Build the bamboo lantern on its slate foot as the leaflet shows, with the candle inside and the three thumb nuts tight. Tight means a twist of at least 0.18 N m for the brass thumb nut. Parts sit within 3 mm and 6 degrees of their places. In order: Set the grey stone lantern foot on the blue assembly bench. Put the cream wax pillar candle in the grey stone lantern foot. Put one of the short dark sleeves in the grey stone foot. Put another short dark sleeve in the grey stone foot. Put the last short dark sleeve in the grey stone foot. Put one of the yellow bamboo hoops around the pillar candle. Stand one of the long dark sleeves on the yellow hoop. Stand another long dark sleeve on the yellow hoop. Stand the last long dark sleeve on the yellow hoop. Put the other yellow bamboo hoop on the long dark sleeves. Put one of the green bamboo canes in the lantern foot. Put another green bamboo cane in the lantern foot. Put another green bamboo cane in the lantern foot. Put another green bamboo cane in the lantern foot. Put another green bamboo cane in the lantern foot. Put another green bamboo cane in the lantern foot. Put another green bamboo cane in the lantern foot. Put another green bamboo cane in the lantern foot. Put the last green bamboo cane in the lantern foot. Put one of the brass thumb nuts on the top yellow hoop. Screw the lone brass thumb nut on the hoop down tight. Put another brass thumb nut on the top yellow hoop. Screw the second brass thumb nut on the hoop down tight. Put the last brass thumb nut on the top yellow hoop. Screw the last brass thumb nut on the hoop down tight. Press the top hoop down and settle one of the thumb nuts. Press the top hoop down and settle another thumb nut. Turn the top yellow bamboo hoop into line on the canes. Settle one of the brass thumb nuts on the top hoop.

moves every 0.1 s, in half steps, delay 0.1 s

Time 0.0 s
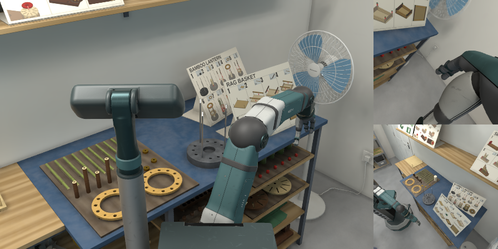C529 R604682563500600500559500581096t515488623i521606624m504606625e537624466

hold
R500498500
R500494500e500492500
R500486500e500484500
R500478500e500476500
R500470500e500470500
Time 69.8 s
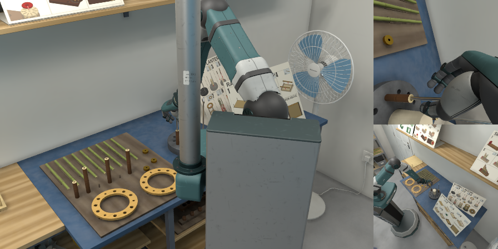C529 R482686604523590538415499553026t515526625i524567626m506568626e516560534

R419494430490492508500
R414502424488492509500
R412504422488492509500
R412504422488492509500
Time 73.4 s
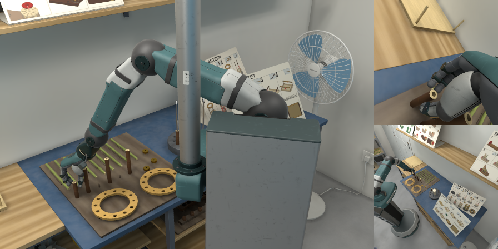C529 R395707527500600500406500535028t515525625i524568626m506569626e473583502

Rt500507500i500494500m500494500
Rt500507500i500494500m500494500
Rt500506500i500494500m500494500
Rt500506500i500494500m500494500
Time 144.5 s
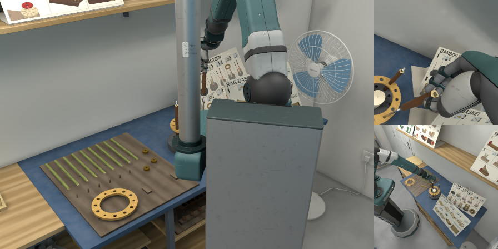C529 R513634613500600500478500598007t515535624i524555625m507558625e538524519

R502510500
R500510500
R500512500
R500512500
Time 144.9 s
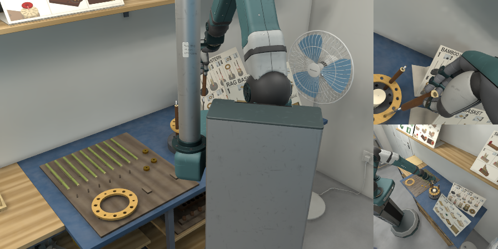C529 R514636613500600500478500598007t515535624i524555625m507558625e538525521

R500512500
R500510500
R500512500
R500512500
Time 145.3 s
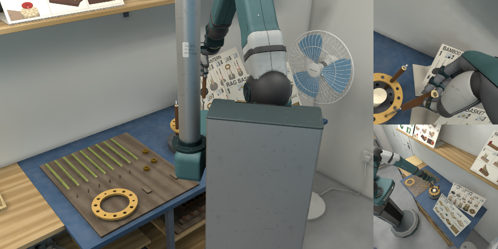C529 R514639613500600500478500598007t515535624i524555625m507558625e537526522

R500510498t500508498i499497500
R502506498
R502502500
hold
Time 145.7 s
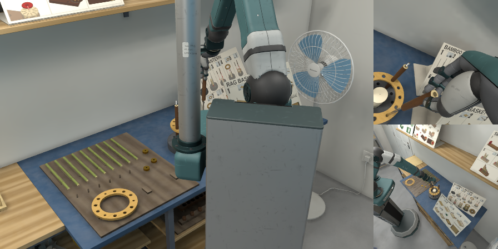C529 R514641612500600500478500598007t515535624i524556626m507558625e537527523

hold
R496514498
R494528496t500507498
R494542496t500506498i500497499
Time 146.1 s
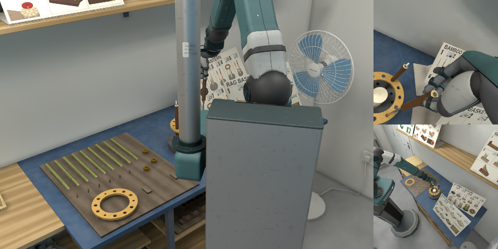C529 R513642612500600500478500598007t515535624i524556626m507558625e537528524

R496550498500498500500i500498499m499496498
R498556498
R500558500
R500558500t500504499
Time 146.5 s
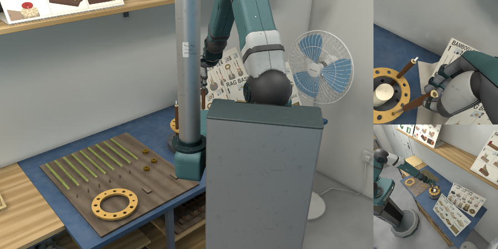C529 R512652612500600500478501597007t515535624i524556626m506558625e535532529

R500558500t500503499m500498499
R500558500
R502554500i499499499
R502540498
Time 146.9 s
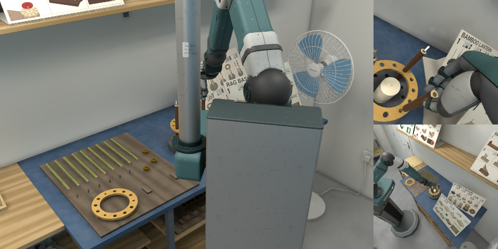C529 R512665612500600499478501597007t515534624i524555626m506558625e534540536

R500526498
hold
hold
R502500500
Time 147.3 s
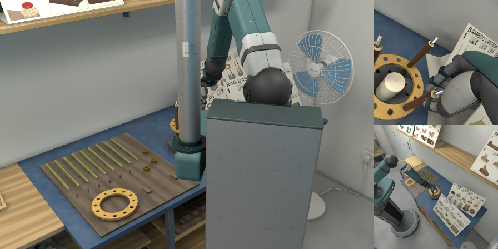C529 R512671612500600500478500597007t515534624i524556625m506558625e533544539

hold
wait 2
Rt500502500i500499500m500499500
Rt500501500i500499500m500499500
R500500500t500498500i500502500m500502500
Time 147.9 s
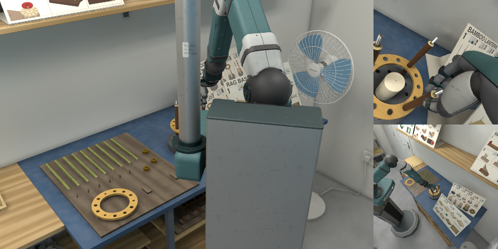C529 R512671612500600500478500597008t515534624i524556625m506558625e533544539

Rt500496500i500505500m500504500
Rt500492500i500512500m500509500
hold
Rt500496500i500506500
Rm501502500
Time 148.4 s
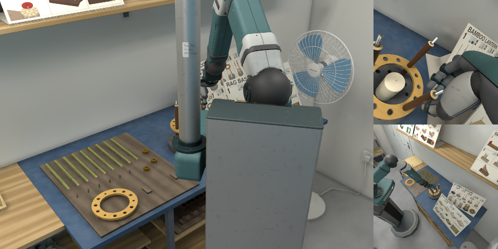C529 R512671612500600500478500597023t515527624i524566625m506566625e533544539

hold
hold
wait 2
R500480500
R500460500
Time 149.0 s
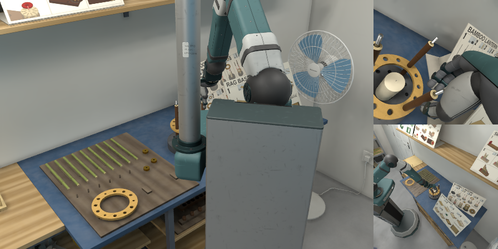C529 R512671612500600500478501597026t515526624i524567625m507568625e533544539

R500440500
R500428498
R490416490500498500500
R475418479500494500500
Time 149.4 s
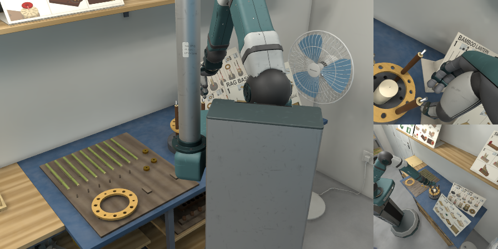C529 R512657612500600500477500597026t515526624i524567625m507568625e534536533

R448458458500488500500
R425506441500482500500
R415532434500480500500
R413538432498478500500
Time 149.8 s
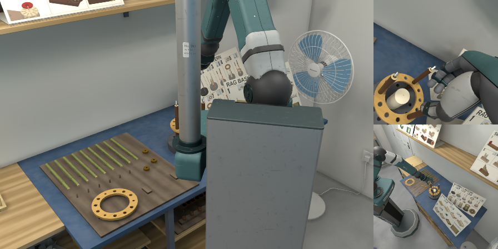C529 R500651602500600500468500595026t515526624i524567625m507568625e532529525

R415538428498478500500
R416538426500478500500
R418538424500478502500
R422538420500478502500
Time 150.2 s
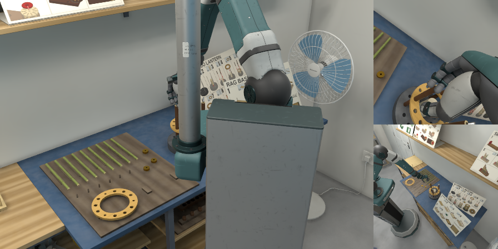C529 R483659587500600500453500588026t515526624i524567625m507568625e523531523

R426538415500478500500
R430540411500476500500
R434540409498476500500
R438540407498478500500
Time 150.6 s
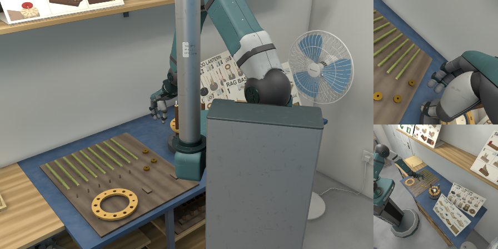C529 R469668570500600500438500579026t515526624i524567625m507568625e513534521

R443540405500478502500
R447540400500476502500t500498500i500502500m500502500
R453540398500476500500
R459542398500476500500t500496500i500504500m500503500
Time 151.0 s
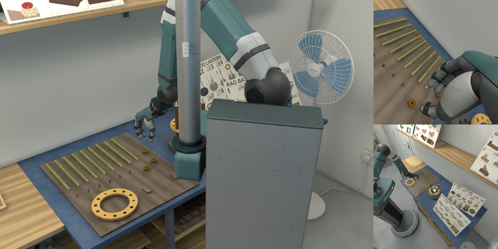C529 R458676550500600500426500567028t515526624i524568625m507569625e502539517

R463542396500476500500
R469544393498474500500t500496500i500504500m500504500
R473544391500474500500
R477542393500474502500t500496500i500504500m500504500
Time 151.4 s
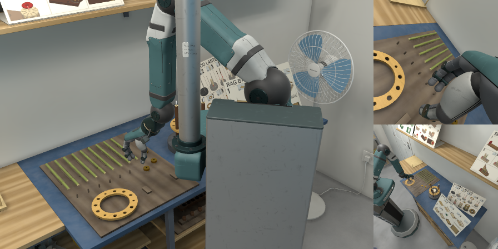C529 R451686529501600500415500552035t515522624i524572625m507572625e490545511

R479542401498476500500
R484542415498480500500m500502500
R489542442498486500500
R495540470
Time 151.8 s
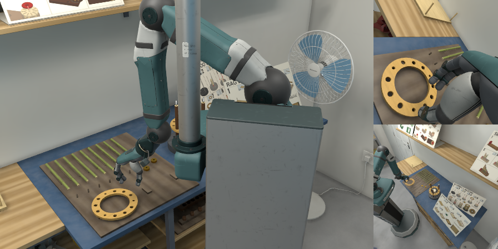C529 R448695510501600500407500537042t515519624i524576625m507575625e480553502

R497524488
R500508496
hold
hold
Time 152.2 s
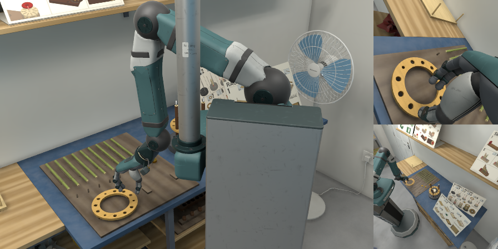C529 R447699508500600500407501536042t515519624i524576625m507576625e476558501

R498518500
R498538502
R498556502
R500564502
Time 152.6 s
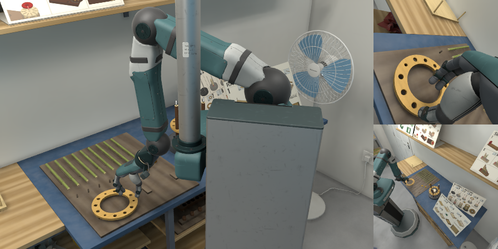C529 R447704508501600500407501536042t515519624i524576625m507576625e475562501

R502562500
R502550500
R500536500
R500524500
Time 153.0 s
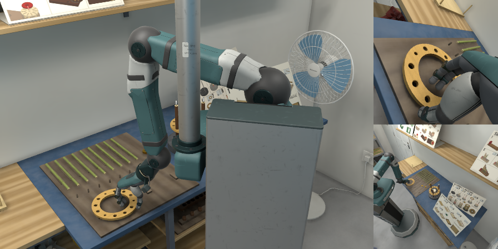C529 R447716508501600500407501536042t515518624i524576625m507576625e471574503

R500512500
hold
hold
R502500500t500506500i500494500m500494500
Rt500512500i500488500m500488500
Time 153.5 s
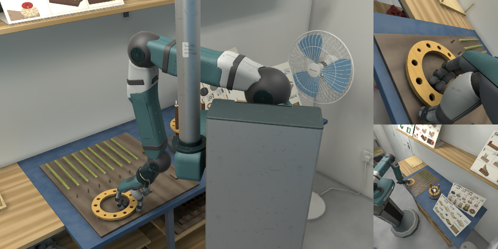C529 R447719508500600500407500536042t515519624i524576625m507576625e470578503

Rt500512500i500488500m500488500
Rt500511500i500488500m500489500
Rt501502499i499499499m499499499
Rt501511496i498497498m499497497
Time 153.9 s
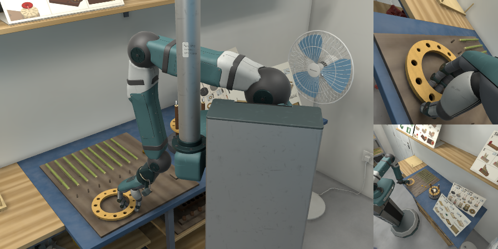C529 R447719508500600500407500536024t515525625i525565626m507565626e470578503

Rt502519494i498495497m499494496
Rt502519494i499493497
Rt502518495i499490498m500490497
hold
Ri499490498
hold
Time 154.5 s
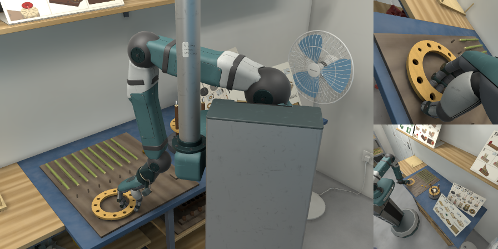C529 R447719508500600500407500536023t515528624i524566626m507566625e470578503

hold
R500484500
R500466500
R500446500
R500426500
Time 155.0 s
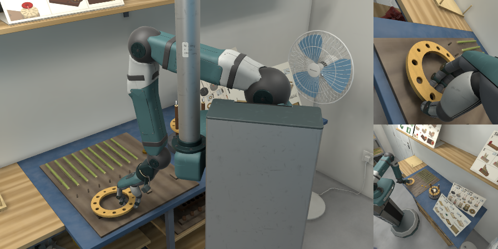C529 R447714508500600500407500536023t515528624i524566626m507566625e471575503

R500406500
R500392500
R500384500
R502384500
